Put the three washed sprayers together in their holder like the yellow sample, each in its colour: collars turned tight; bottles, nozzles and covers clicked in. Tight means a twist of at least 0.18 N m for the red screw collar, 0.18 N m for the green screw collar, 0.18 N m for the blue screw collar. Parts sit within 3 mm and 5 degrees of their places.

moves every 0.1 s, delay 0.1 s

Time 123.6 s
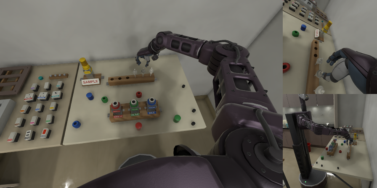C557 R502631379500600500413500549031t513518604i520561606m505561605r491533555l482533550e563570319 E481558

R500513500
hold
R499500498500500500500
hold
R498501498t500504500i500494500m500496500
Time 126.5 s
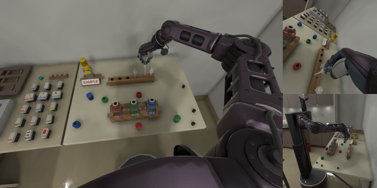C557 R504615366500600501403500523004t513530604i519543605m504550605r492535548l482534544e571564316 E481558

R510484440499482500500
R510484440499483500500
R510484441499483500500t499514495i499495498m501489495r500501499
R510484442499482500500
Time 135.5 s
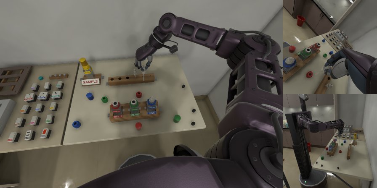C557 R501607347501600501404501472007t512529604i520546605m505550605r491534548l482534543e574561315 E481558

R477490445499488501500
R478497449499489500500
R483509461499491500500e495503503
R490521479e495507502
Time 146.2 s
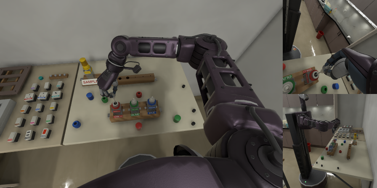C557 R468613318500600501427500432007t513528604i520547606m506549605r491536547l482535542e548567324 E481558

hold
R499514500499500499500
R498528501498500499500t501516495i498491497e496513498
R498536501498500498500e492516498
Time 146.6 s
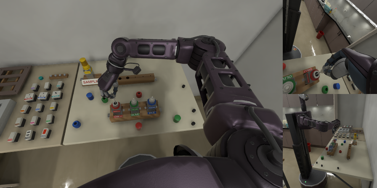C557 R468618319501600499427500432007t513528604i520547606m506549605r491536547l482535542e547569324 E481558

R498536500498500498500t501516494i498491496e493517497
R499531499t502517494m499492496
R499523498
R499512498500500500500
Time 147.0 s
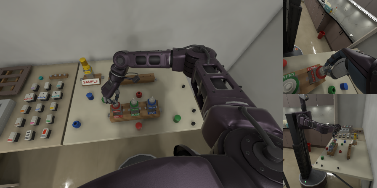C557 R467630319503600497427500432007t512528604i520546605m505549605r491536547l482535542e545574323 E481558

hold
R499500499
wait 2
Rt501509497i499496498m500496498
R500499499500499500500t500499500i500499500m500499500
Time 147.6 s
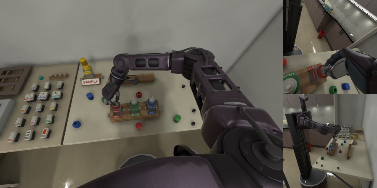C557 R467632319502600497427499432007t512528604i520546605m505549605r491536547l482535542e544576322 E481558

Rt500498500i500502500m500502500
Rt500496500i500504500m500504500
Rt500494500i501510500m500508500r500500501l500500501
Rt500494500i500510500m500507500r500498505l500498504
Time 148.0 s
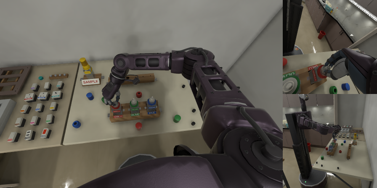C557 R467632319502600496428499431012t512526604i521548605m505551605r491536547l482535542e544576322 E481558

Rt500497500i499506500m500504500r500499503l500499504
Rt501500500r500498505
R499490499500502500500t501489500i499512500m500511500r500499504l501499502
R498476500501504500500t500486500i500514500m500514500r500499504l501499503
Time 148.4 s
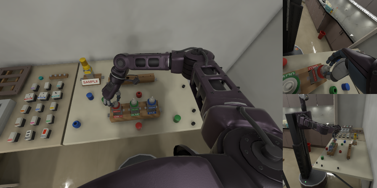C557 R467632319502600496428499431024t512521604i520557605m505557605r492534552l482534546e544576322 E481558

R490476508501508500500r500500502
R477490520501512500500i500506500m500506500r500500501
R467510528501515501500r500500501l500500501e471503502
R464524531501516501500
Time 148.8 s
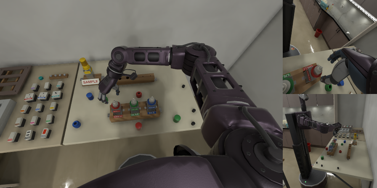C557 R463625323502600497421500439051t512508604i520571605m505571605r492534555l482532549e542573323 E481558

R466534530501516501500
R468540528502516501500
R472544524502516501500
R477548519502516500500
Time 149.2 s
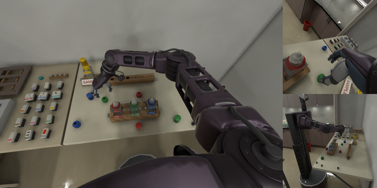C557 R449639336500600498408499460052t512507604i520572606m505571605r492534556l482532550e525581320 E481558

R484548513502514500500
R491544506502510500500
R497531502502506500500
R500515499
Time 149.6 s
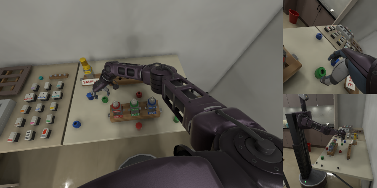C557 R443655341500600498403500475052t512507604i520572606m505571605r492534556l482532550e517589315 E481558

R500504499
hold
hold
R499507499t501506500i500496500m500495500
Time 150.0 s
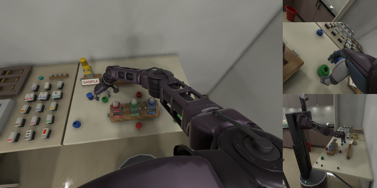C557 R443659342500600500403500477052t512507604i520572606m505571605r492534556l482532550e515591314 E481558

R500515500
R500516499t500506500i500496500m500495500
R499512499t500505500i500495500m500495500
R500507499i500495500m500495500
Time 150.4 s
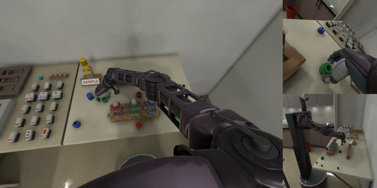C557 R443664342500600500403500477042t513513604i520568606m505566605r492534556l482532550e512594311 E481558

Rt500504500i500495500m500495500
Rt500503500i500494500m500495500
Rt500504500i500494500m500495500
Rt500499500i500494500m500500499
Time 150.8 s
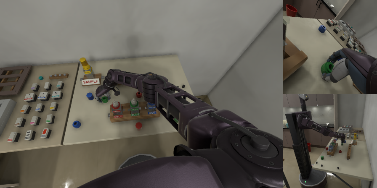C557 R443665342500600500403500477033t513516604i520562606m505561605r492534556l482532550e511594311 E481558

Ri500494500m500501500
Rt500505499i500498499m500497499
Rt501514498i499496499m500493499r500500498l500501499
Rt501516497i499496498m500492498l501500498
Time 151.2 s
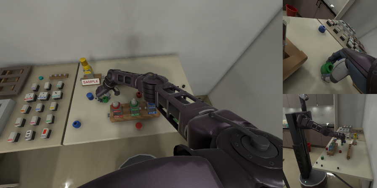C557 R443665342500600500403500477032t512514604i520557606m505561605r492534556l482532550e511594311 E481558

R502492498500499500500t501510498i499496499m500496499r500500497
R506478496500498500500t501511498i499495499m500494498l501500498e524487516
R515465493500496501500t501513498i499494499r500500498l501500498
R527459487500494500500m500493498r500500498
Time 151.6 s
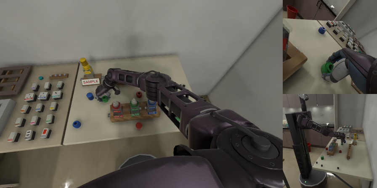C557 R444662342500600500403500476030t513517604i520558605m505560605r492534553l483533548e515592313 E481558

R536455483500493500500t501516497i499492498m499492498r500500498l500500498
R539454481500492500500t501517496m499491497r500500498l500500498
R538454481499492500500t501518496i499491498r500500498e549472509
R537455482499492500500r500500498l500501498
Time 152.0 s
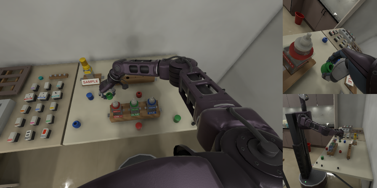C557 R457644336500600501405500467029t513517605i520558605m505559605r492534551l482533545e537582321 E481558

R537455482499492500500r500501498
R538454482500492500500
R540457482500492499500
R542461481499492499500
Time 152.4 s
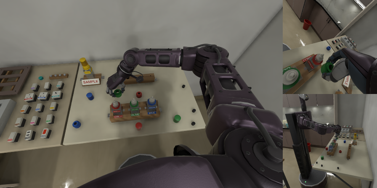C557 R472627329499600501409499458029t513517605i520558606m505559605r492534548l482534543e554572321 E481558

R539479482499492500500t500518495r500501499l500501500
R532508485499492500500e525500489
R520529490499494499500
R509535495500496499500
